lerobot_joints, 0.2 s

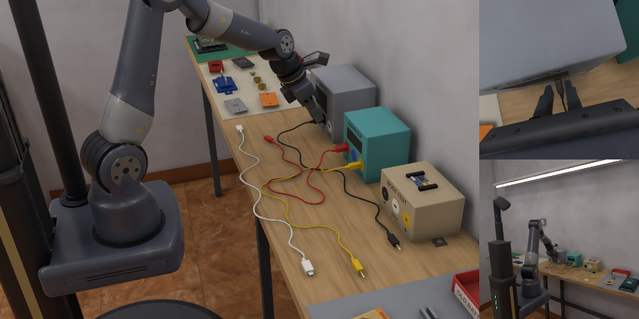R joints -23 31 89 -15 36 32, 559 178 57, 44 2 -90, 3 -100 0, 24. Torso joints 371. Base. Camera 167 -1000 674, 13 85 -51, 98 -20 -8
{"j1.pos": -23.4, "j2.pos": 30.9, "j3.pos": 89.2, "j4.pos": -15.4, "j5.pos": 36.4, "j6.pos": 32.3, "grip.pos": 22, "t1.pos": 370.7, "forward.pos": 0.0, "left.pos": 0.0, "turn_left.pos": 0.0}

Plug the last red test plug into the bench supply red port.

{"j1.pos": -22.7, "j2.pos": 27.4, "j3.pos": 90.9, "j4.pos": -10.7, "j5.pos": 36.9, "j6.pos": 22.4, "grip.pos": 22, "t1.pos": 370.7, "forward.pos": 0.2, "left.pos": 0.0, "turn_left.pos": 0.0}
